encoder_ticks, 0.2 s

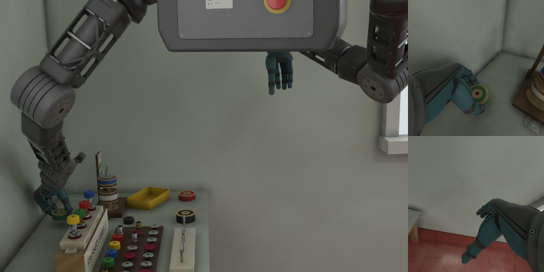R joints 42 2 -56 96 5 -96 56, 525 74 367, 0 0 -100, 100 0 0, 96, tips 15 -12 123, 21 106 124, 4 106 125, -13 107 122. L joints -38 28 20 80 -1 -21 94, 241 638 41, 39 -10 -91, -22 -97 1, 49, tips 15 -14 124, 24 -77 125, 6 -78 125, -10 -42 56. Torso joints 595. Base. Camera -1081 -275 591, 92 33 -21, 33 -94 -3
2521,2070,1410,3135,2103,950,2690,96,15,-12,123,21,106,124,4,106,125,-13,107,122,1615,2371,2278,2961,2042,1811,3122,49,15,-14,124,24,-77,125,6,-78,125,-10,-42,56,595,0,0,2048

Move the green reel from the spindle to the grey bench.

2521,2069,1410,3135,2103,950,2690,96,15,-12,123,21,106,124,4,106,125,-13,107,122,1652,2357,2270,2912,2021,1829,3112,34,15,-25,123,23,-72,124,6,-73,124,-10,-42,56,595,0,0,2048
